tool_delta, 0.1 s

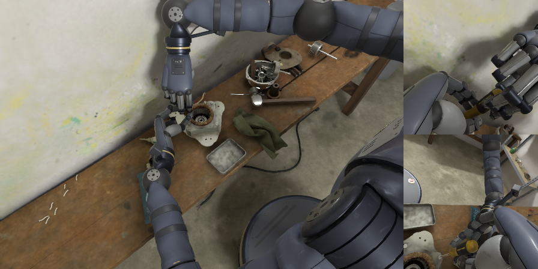R -60 589 474, -2 100 3, -3 2 -100, 33, tips 15 23 125, 23 71 126, 6 71 125, -10 40 66, -22 39 60. L -67 634 474, 71 7 70, 70 3 -71, 14, tips 15 -31 124, 23 -61 125, 6 -60 125, -10 -43 56, -22 -42 51. Base. Camera 783, -3 85 53, 100 3 0

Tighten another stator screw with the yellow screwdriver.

R500500500500500500499t500500500i500499500m500499500r500501499l500500500 L500500500500500500486t500488497i499504499m500507497r500500500l500500500 B500500500
